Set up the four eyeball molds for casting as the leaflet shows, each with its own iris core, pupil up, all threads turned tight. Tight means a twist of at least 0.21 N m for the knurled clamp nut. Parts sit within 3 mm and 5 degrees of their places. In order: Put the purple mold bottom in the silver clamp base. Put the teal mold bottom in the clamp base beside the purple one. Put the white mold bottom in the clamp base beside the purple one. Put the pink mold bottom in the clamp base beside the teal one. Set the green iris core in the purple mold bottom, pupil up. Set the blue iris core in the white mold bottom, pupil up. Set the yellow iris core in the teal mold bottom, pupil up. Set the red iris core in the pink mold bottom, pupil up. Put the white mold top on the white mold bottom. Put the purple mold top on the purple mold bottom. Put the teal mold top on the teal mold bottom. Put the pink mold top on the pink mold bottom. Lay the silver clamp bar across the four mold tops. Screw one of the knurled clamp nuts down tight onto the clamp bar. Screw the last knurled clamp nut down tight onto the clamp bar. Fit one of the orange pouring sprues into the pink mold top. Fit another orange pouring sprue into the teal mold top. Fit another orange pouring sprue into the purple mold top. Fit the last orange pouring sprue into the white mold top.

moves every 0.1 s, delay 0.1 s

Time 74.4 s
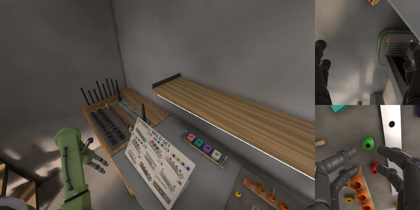C536 R660671265500600500415500447031t518476647i518523647m482523646r482477646e586617244 L416651316500600500600500494126t518574647i518426647m482426647r482574647e450616253

R499517499
R499513499
R499507499
hold
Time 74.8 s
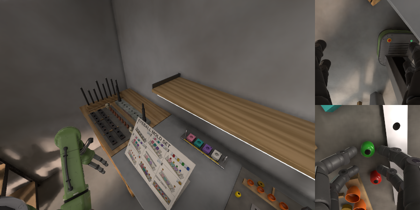C536 R660677265500600500415500447031t518476647i518523647m482523646r482477646e586620243 L416651316500600500600500494126t518574647i518426647m482426647r482574647e450616253

hold
Rt500503500i500497500m500498500r500502500
Rt500505500i500495500m500495500r500505500
hold
Rt500504500i500496500m500495500r500505500
Rt500503499i500495499m500496499r500504499
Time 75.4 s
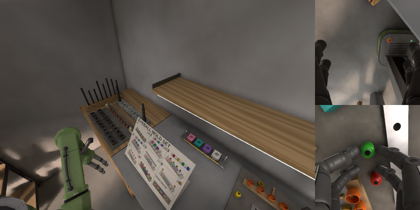C536 R660677265500600500415500447023t518481646i518520647m482520646r482480646e586620243 L416651316500600500600500494126t518574647i518426647m482426647r482574647e450616253

Rt500509497i500487496m500488496r500512496
Rt500513495i500480492m500482493r500518493
Ri500483493m500486494r500514494
Rt500511496i500485494m500493497r500506497
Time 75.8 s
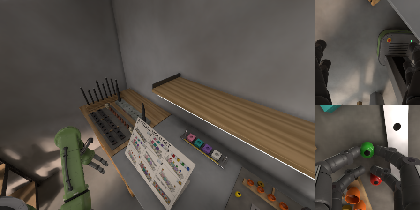C536 R660677265500600500415500447017t518483646i518516646m482506642r482494642e586620243 L416651316500600500600500494126t518574647i518426647m482426647r482574647e450616253

Rt500508497i500488496m500499500r500501500
Rt500506498i500491497m500502501r500498501
R500494499t500505499i500493498m500504502r500496502
R499486499t500504499i500494498m500505502r500495502
R499479499t500504499i500496499m500505502r500495502
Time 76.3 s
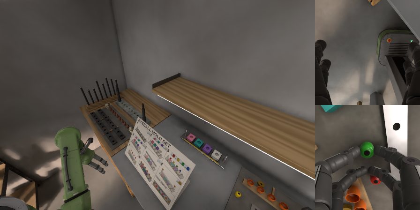C536 R660676265500600500415500447018t518482647i518517646m482509644r482491643e586620243 L416651316500600500600500494126t518574647i518426647m482426647r482574647e450616253

R499477500t500503499i500497499m500504501r500496501
R500480500i500497499m500504501r500496501
R500485499i500497499
R500491499i500496499m500501501r500499501
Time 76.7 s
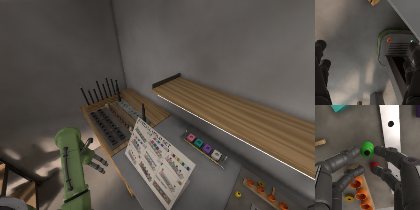C536 R660667265500600500415500447019t518482647i518518647m482514645r482486645e587616243 L416651316500600500600500494126t518574647i518426647m482426647r482574647e450616253

Rt500504499i500494499m500498500r500502500
Rt500505498i500493498m500497499r500503499
R499500499r500503499
R498500500t500504499i500495498m500501500r500499500
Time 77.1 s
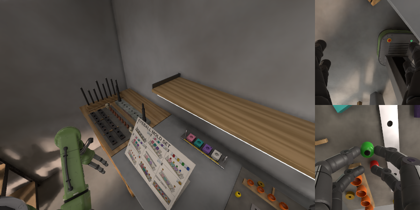C536 R660666265500600500415500447019t518483646i518517647m482512645r482488645e587615244 L416651316500600500600500494126t518574647i518426647m482426647r482574647e450616253

R491499505500499500500t500503500i500496499
R482499511
R471499519500498500500t500503499
R463499526501498500500t500502499i500497499m500502501r500498501e475510501
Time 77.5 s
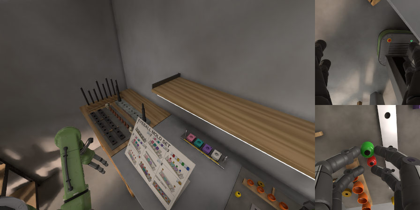C536 R655666268500600500416500446019t518483647i518518647m482513645r482486645e584616244 L416651316500600500600500494126t518574647i518426647m482426647r482574647e450616253

R458499532501497500500
R456500535500497501500m500502501
R457499538500497501500
R459500538500497501500i500498499r500499500
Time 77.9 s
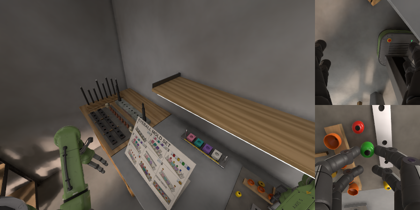C536 R638665282501600500418500443020t518482647i518518647m482515646r482485646e574618244 L417650316500600500600500494126t518574647i518426647m482426647r482574647e451615253

R461500540501497501500m500501500
R462500542501497501500t500501499
R463500543500497501500
R465499545500497500500t500502500i500496499m500499500r500501500
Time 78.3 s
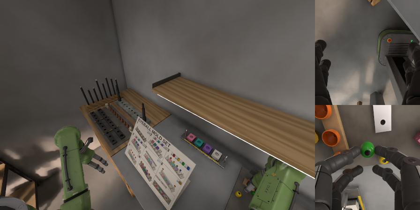C536 R620665301501600499421500439020t518482647i518518647m482516646r482484646e568620247 L416650316500600500600500494126t518574647i518426647m482426647r482574647e451615253

R468499547501497501500t500505499i500492498m500495499r500505499
R469499547501497501500t500507498i500490497m500493498r500507498e502498522
R472499548501497501500t500506498i500492497m500495498r500505498e503496526
R473499550501497500500t500504498i500494498m500499499r500500499e503495530
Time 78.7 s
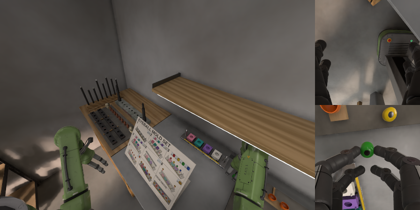C536 R607665321500600499423500436018t518483647i518517647m482511645r482490644e569619256 L416650316500600500600500494126t518574647i518426647m482426647r482574647e451615253

R476499551501497500500t500503499i500496499m500503501r500497501e504496534
R478498552502497500500i500497499m500504501r500496501
R480498553502497501500t500503499m500504501r500497501
R481498553501497500500t500502499i500498499r500497501
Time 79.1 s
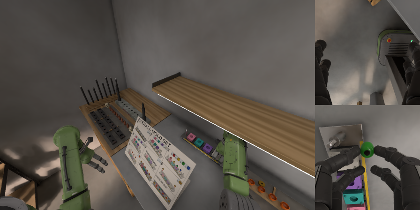C536 R598665340500600499426500433019t518482647i518518647m482513645r482487645e570617267 L416649316500600500600500494126t518574647i518426647m482426647r482574647e451614253

R484499550501497500500i500497499
R487499545t500503499i500496499m500499500r500500501
R492501533502498500500t500505499i500493498m500497499r500503499
R495502521t500506498i500492497m500496498r500505498
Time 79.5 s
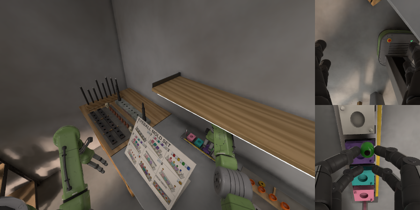C536 R591665360500600499429499430019t518483647i518518647m482514645r482486646e571611287 L416649315500600500600500494126t518574647i518426647m482426647r482574647e451614252

R498502509i500492498m500497499
Rt500504499i500494498m500500501r500501500
Rt500503499i500495499m500502501r500498501
Rt500502499i500496499r500497501
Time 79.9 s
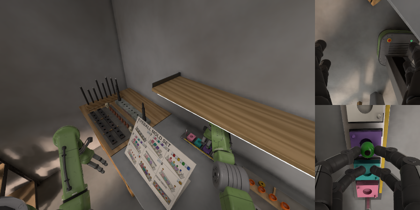C536 R590666363500600500429500430019t518483647i518518647m482512645r482489645e570611289 L416649315500600500600500494126t518574647i518426647m482426647r482574647e451614252

Rt500502499m500502500r500497501
Ri500497499m500502501r500497501
R501501499
R501504499t500503499i500495498m500499500r500501500
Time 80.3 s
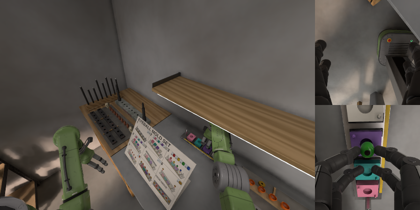C536 R590666363500600500429500430020t518482647i518518647m482514646r482486646e570611289 L416649315500600500600500494126t518574647i518426647m482426647r482574647e451614252

R501506500
R501507500
R501507499i500495499
R500506499
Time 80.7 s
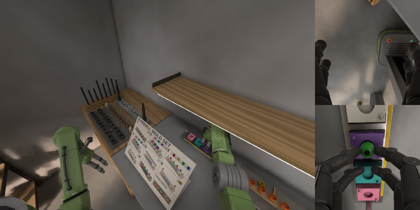C536 R591669364500600500429500430019t518482647i518518646m482513646r482487646e571613289 L416649315500600500600500494126t518574647i518426647m482426647r482574647e451614252

R500505499
Ri500496499m500501500r500499500
hold
Ri500497499m500502500
Rr500499500
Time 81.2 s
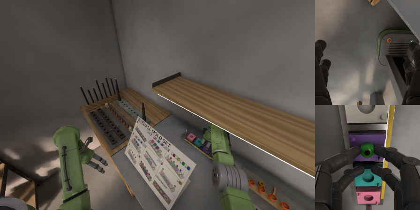C536 R591671364500600500429500430019t518483646i518518647m482515646r482486646e571613289 L416649315500600500600500494126t518574647i518426647m482426647r482574647e451614252

Rt500501500i500498500m500501500
Rt500499500i500499500m500499500r500501500
Ri500501500m500499500r500499500
Rt500498500i500502500m500501500r500498500
Rt500498500i500503500m500503500r500497500
Rt500497500i500503500m500504500r500497500
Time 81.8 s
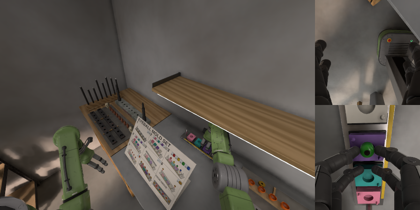C536 R591671364500600500429500430023t518481647i518519647m482515646r482485646e571613289 L416649315500600500600500494126t518574647i518426647m482426647r482574647e451614252

Ri500504500m500504500r500497500
hold
Ri500502500
Rr500499500
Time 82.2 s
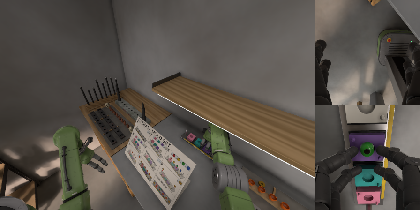C536 R591671364500600500429500430029t518478647i518523647m482519646r482482646e571613289 L416649315500600500600500494126t518574647i518426647m482426647r482574647e451614252

hold
R500499499
hold
R500498499m500501500r500498500
Rm500502501
Rm500503501r500497501
R500496499i500499500
R500490499
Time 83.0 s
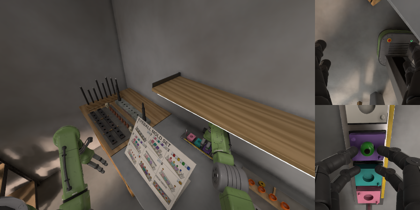C536 R591670364500600500429500430029t518478647i518523647m482521646r482479646e571613289 L416649315500600500600500494126t518574647i518426647m482426647r482574647e451614252

R500486499
R500486499
R500489499
hold
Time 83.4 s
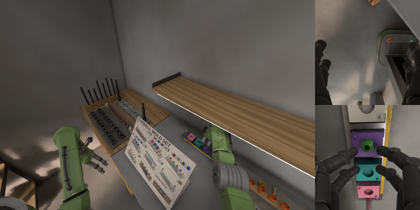C536 R591665364500600500429500430028t518478647i518522647m482522646r482478647e571611289 L416649315500600500600500494126t518574647i518426647m482426647r482574647e451614252

hold
hold
R507494496500502500500
R516490492500504500500t500499500i500501500m500502500r500499500
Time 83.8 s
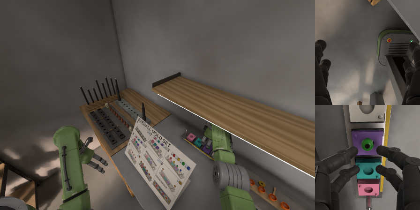C536 R591665364500600500429500430028t518478647i518522647m482522646r482478647e571611289 L416649315500600500600500494126t518574647i518426647m482426647r482574647e451614252

R531492487500506500500
R542497482500509500500t500499500m500501500
R550499478500511500500r500499500
R552500476500512500500
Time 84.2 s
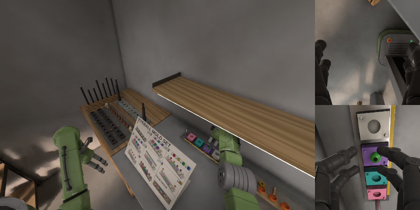C536 R603662359500600500423500436030t518477647i518523647m482524647r482477647e576610287 L416649315500600500600500494126t518574647i518426647m482426647r482574647e451614252

R552500473500512500500
R551499471500512500500
R549499468500512499500
R547499465500512499500
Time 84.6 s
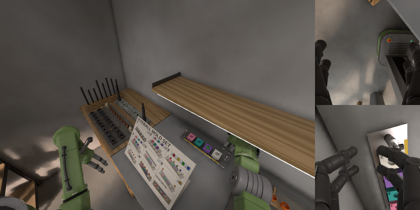C536 R624662349499600501413500450030t518477647i518523647m482524647r482477647e585610283 L416649315500600500600500494126t518574647i518426647m482426647r482574647e450614252

R543499461500512499500
R540499458500512500500
R535500454499512500500
R530501450499512500500
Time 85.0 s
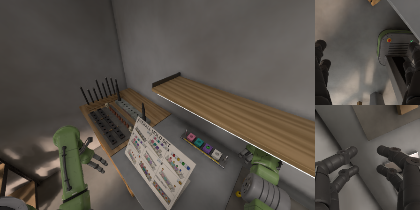C536 R643662334500600501406500466030t518477647i518523647m482524647r482476647e593611276 L416649316500600500600500494126t518574647i518426647m482426647r482574647e450614252

R522501446499512499500
R514500444500512500500
R505500442500512500500
R497501442499512500500
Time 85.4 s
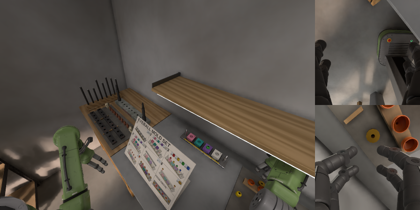C536 R653663312500600501401500483030t518477647i518523647m482524647r482476647e594614264 L416649316500600500600500494126t518574647i518426647m482426647r482574647e450614252

R489502442499512500500
R484501444499512500500
R478501446499512501500
R473501447499512501500
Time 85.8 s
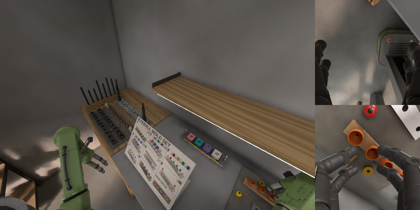C536 R651663289501600501400501501030t518477647i518523647m482524647r482476647e585619251 L416649316500600500600500494126t518574647i518426647m482426647r482574647e450614253

R469502449499511501500
R467502451499511501500
R465502453499512501500
R463502454499512501500
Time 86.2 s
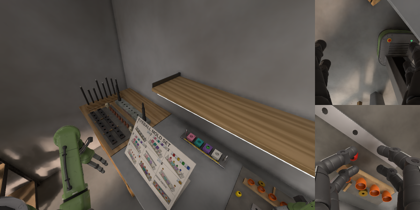C536 R637664265501600502402501519030t518477647i518523647m482524647r482476647e565623238 L416649316500600500600500494126t518574647i518426647m482426647r482574647e450614253

R464502457499511501500
R467502463499510501500
R474502472499508501500
R481501480499505501500
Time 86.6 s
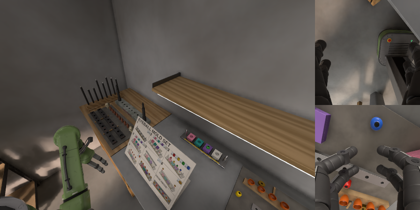C536 R625664250501600502406501533030t518477647i518523647m482524647r482476647e552623234 L417649316500600500600500494126t518574647i518426647m482426647r482574647e451615253

R490501490499503501500
R497501496499501501500
hold
hold
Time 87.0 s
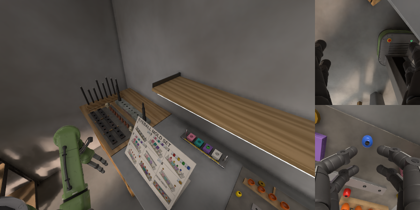C536 R620665245501600501408500538030t518477647i518523647m482524647r482476647e547623233 L417649316500600500600500494126t518574647i518426647m482426647r482574647e451614253

hold
hold
R500507500
R500515500
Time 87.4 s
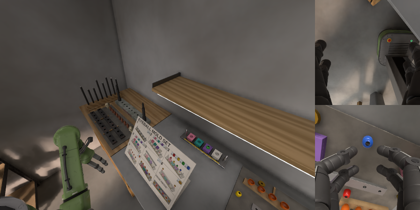C536 R620665244500600500407500538030t518477647i518523647m482524647r482476647e547623233 L416649316500600500600500494126t518574647i518426647m482426647r482574647e451614253

R500519500
R500519500500500500500
R499517499
R500514499
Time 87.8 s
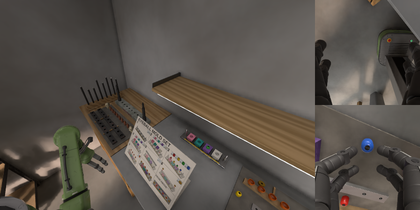C536 R620672245500600500407500538030t518477647i518523647m482524647r482476647e546626233 L416649316500600500600500494126t518574647i518426647m482426647r482574647e451614253

R500508499
hold
hold
Rt500503500i500496500m500497500r500503500
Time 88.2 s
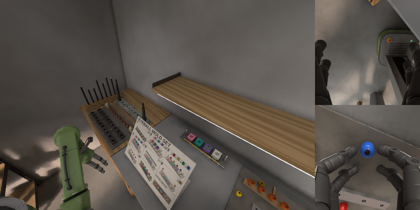C536 R620676245500600500407500538030t518477647i518523647m482524647r482476647e546628233 L416649316500600500600500494126t518574647i518426647m482426647r482574647e451614253

Rt500505500i500494500m500495500r500505500
Rt500505500r500505500
Rt500502500i500498500m500498500r500502500
Rt500505498i500491497m500493498r500508498
Rt500510496i500484494m500486495r500514495
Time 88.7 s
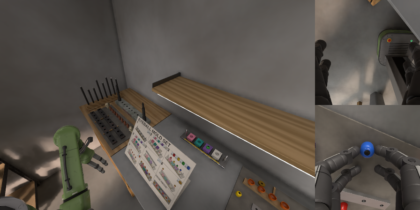C536 R620676245500600500407500538021t518481647i518519647m482519647r482481647e545628233 L416649316500600500600500494126t518574647i518426647m482426647r482574647e451614253

Rt500512496i500482493m500484494r500516494
Rt500510496i500485494m500490496r500510496
Rt500509497i500487495m500498499r500503499
R500501500t500507498i500490497m500502501r500498501
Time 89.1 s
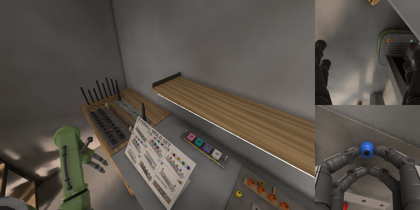C536 R620676245500600500407500538017t518483646i518516646m482507642r482494642e545628233 L416649316500600500600500494126t518574647i518426647m482426647r482574647e451614253

R500500500t500506499i500492498m500504502r500496502
R500493499t500505499i500494498m500505502r500495502
R500487499t500504499i500495498m500505502r500495502
R500481499t500503499i500496499m500505502r500495502
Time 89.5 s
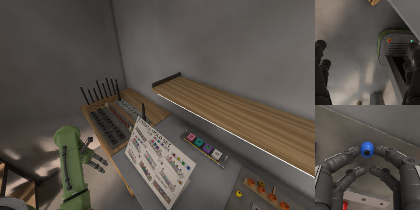C536 R620674245500600500407500538019t518483647i518517647m482511644r482490644e545628233 L416649316500600500600500494126t518574647i518426647m482426647r482574647e451614253

R500478500t500502499i500496499r500496501
R500480500i500497499m500504501r500496501
R500485499
R500492499t500502499i500497499
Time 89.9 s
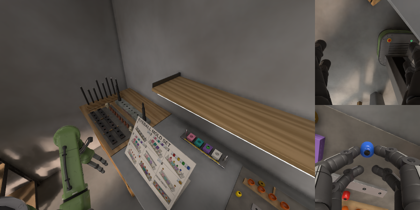C536 R620665245500600500407500538020t518482647i518518647m482516646r482485646e547623233 L417649316500600500600500494126t518574647i518426647m482426647r482574647e451614253

Rt500503499i500495499m500499500r500501500
Rt500505499i500493498m500497499r500503499
Rt500506498i500492497m500495498r500505498
Rm500496499
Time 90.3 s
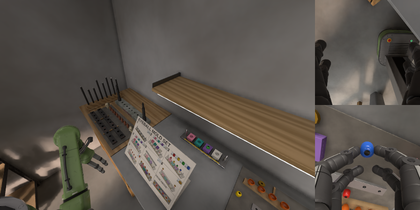C536 R620665245500600500407500538019t518482647i518517647m482515645r482486645e547623233 L416649316500600500600500494126t518574647i518426647m482426647r482574647e451614253

Rt500504499i500494498m500499500r500501500
R504500503500499500500t500503499i500495499m500502501r500498501
R511500509500496500500t500502499i500496499m500503501r500497501
R521500519500492500500i500497499m500503501r500497501
